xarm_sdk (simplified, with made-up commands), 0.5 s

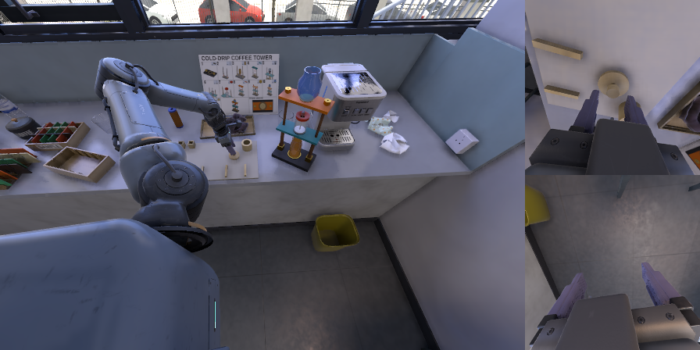R 530 -256 947, 0 0 -100, 0 -100 0, 94. L 119 733 1038, 25 0 -97, 1 100 0, 44. Base. Head 81 55. Camera 172 71 1717, 9 57 -82, 99 -16 0
right.set_servo_cartesian([530.0, -255.5, 946.8, -180.0, 0.0, 0.0])
right.set_gripper_position(850)
left.set_servo_cartesian([119.5, 733.4, 1038.4, -179.9, 14.2, 179.6])
left.set_gripper_position(401)
base.move(0.0, 0.0, 0.0)
head.move(80.7, 54.9)

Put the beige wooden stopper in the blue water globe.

right.set_servo_cartesian([530.0, -255.6, 946.9, -180.0, 0.0, 0.0])
left.set_servo_cartesian([120.1, 733.2, 1017.7, -179.9, 14.0, 179.6])
head.move(80.6, 54.9)
